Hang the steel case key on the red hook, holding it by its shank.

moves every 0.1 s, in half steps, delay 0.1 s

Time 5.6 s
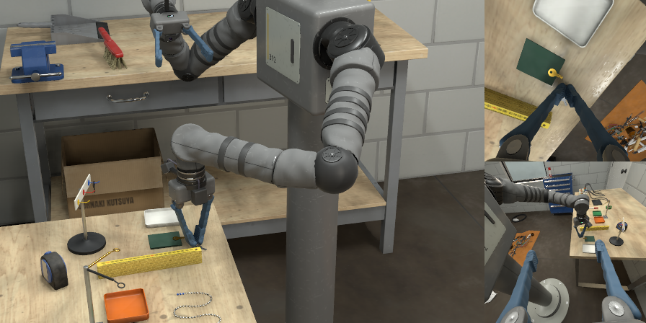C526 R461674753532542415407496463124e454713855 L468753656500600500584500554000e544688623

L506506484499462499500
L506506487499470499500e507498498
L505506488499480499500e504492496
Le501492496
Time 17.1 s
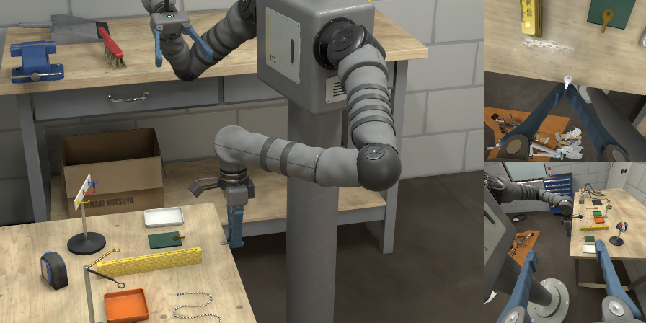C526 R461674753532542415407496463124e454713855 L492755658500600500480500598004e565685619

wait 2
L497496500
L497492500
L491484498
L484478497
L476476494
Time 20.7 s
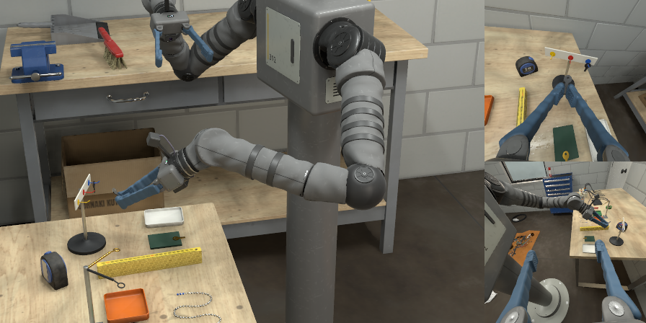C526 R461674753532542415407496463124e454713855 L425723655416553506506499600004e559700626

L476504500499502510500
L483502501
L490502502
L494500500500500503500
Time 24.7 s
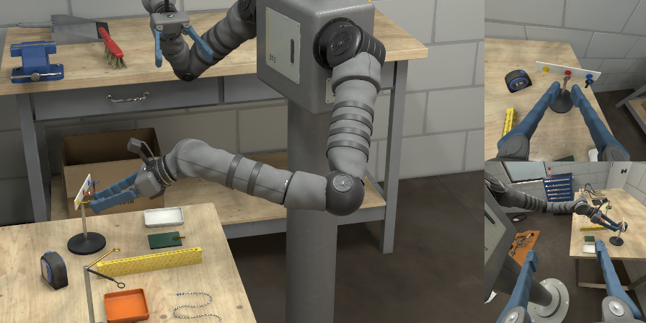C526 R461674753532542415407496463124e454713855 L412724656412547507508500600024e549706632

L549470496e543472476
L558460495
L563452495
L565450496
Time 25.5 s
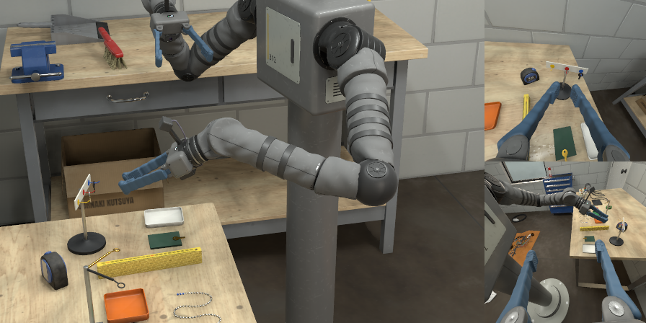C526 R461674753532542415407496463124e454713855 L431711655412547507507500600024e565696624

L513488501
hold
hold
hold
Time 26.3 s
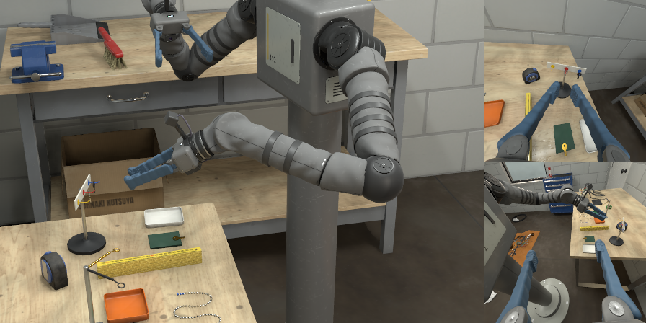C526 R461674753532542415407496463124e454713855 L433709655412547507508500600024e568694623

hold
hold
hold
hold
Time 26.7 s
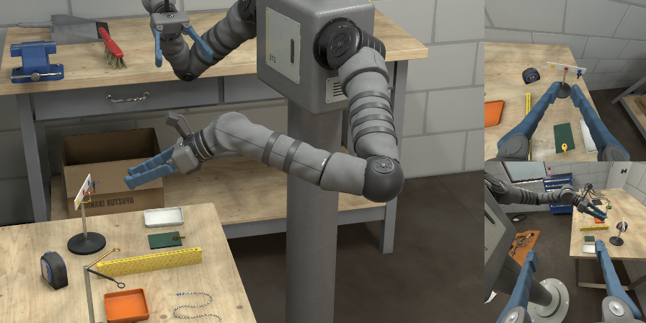C526 R461674753532542415407496463124e454713855 L433709655412547507508500600024e568694623

done
